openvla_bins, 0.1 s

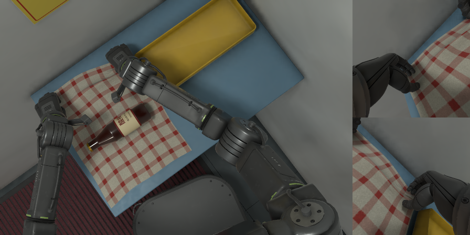R -162 -147 1312, -1 10 99, -64 -77 7, 24, tips 13 17 104, 17 54 106, 3 54 106, -11 55 103, -23 61 91. L -326 -29 1299, -1 9 100, 49 87 -7, 26, tips 12 -18 104, 18 -55 105, 4 -56 105, -10 -57 102, -23 -56 92. Base. Camera 1296, -1 -12 -99

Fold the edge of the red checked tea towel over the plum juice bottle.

129 129 128 128 128 128 44 128 129 128 128 126 128 128 127 128 128 127 128 128 127 128 128 129 128 128 128 128 55 128 127 128 128 129 128 128 129 128 128 129 128 128 129 128 128 128 128
